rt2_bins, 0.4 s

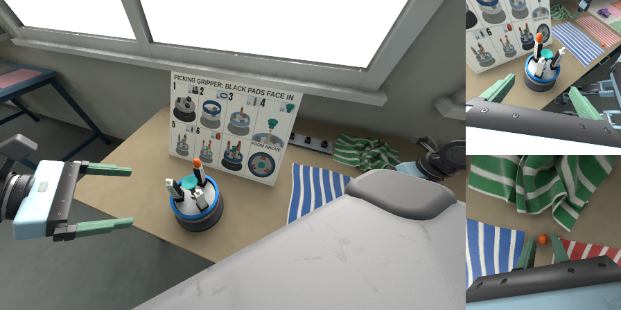R 208 -609 824, 16 -7 -99, -35 -94 1, 31. L 411 107 989, -1 -78 -62, -100 2 0, 108. Base. Head -25 50. Camera 193 -32 1280, 58 -27 -77, -42 -91 0

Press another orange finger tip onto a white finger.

0 128 128 126 128 128 128 184 128 128 128 128 128 128 4 128 128 128 128 128
